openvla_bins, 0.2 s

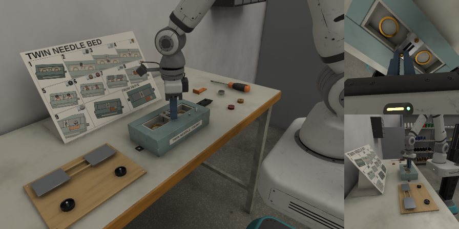R 5 -2 729, 4 87 49, -6 -49 87, 8. Base. Camera 1229, -4 -87 -49

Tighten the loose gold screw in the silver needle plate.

128 128 128 131 198 167 0 128 128 128
